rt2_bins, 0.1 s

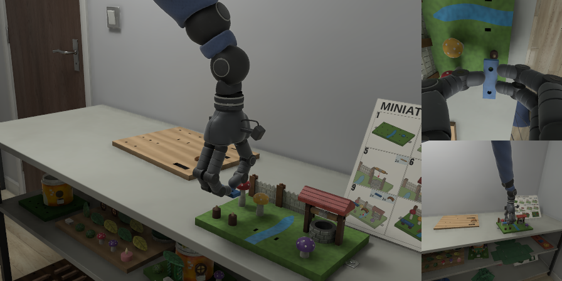R 208 -1013 90, 0 -1 -100, -96 28 -1, 16, tips 0 -22 159, 15 17 160, -15 17 160. Base. Camera -589 -1388 475, 85 44 -30, 47 -88 2

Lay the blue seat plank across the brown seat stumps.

0 126 126 125 128 128 129 253 128 128 128 128 128 128 128 128 128 128 128 128
